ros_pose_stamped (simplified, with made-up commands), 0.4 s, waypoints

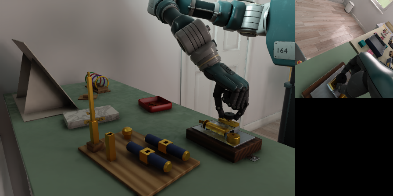R 402 8 919, 1 -1 -100, -39 92 -1, 12, tips 14 28 124, 16 64 125, 7 45 62, -10 43 56, -22 42 51. Base. Camera 905 354 1143, -55 -79 -29, -82 58 -2
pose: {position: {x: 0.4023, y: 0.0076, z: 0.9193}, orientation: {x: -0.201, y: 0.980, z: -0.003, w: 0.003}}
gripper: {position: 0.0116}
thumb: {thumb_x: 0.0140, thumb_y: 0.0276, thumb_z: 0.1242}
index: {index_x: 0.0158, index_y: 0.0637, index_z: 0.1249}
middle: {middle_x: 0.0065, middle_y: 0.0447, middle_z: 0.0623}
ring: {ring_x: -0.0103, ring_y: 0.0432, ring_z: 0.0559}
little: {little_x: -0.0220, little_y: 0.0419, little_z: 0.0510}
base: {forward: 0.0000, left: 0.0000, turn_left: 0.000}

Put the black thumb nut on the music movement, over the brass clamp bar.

pose: {position: {x: 0.4028, y: 0.0076, z: 0.9174}, orientation: {x: -0.149, y: 0.989, z: 0.002, w: 0.001}}
gripper: {position: 0.0115}
thumb: {thumb_x: 0.0148, thumb_y: 0.0267, thumb_z: 0.1242}
index: {index_x: 0.0159, index_y: 0.0648, index_z: 0.1249}
middle: {middle_x: 0.0065, middle_y: 0.0442, middle_z: 0.0630}
ring: {ring_x: -0.0106, ring_y: 0.0428, ring_z: 0.0554}
little: {little_x: -0.0212, little_y: 0.0408, little_z: 0.0521}
base: {forward: -0.0008, left: -0.0006, turn_left: -0.001}
